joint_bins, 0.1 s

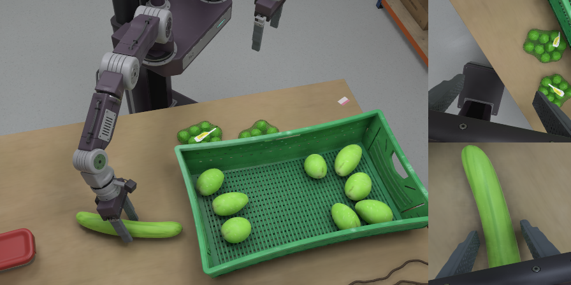R joints 72 69 45 26 55 -114, 330 -710 30, 41 -9 -91, 42 -87 28, 66. L joints -38 36 41 0 104 38, 399 -80 315, 0 0 -100, 0 -100 0, 110. Torso joints 584. Camera 756 -1045 1201, -26 50 -82, 86 51 4

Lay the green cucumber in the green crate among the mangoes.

128 128 128 128 128 128 154 128 128 128 128 128 128 255 128
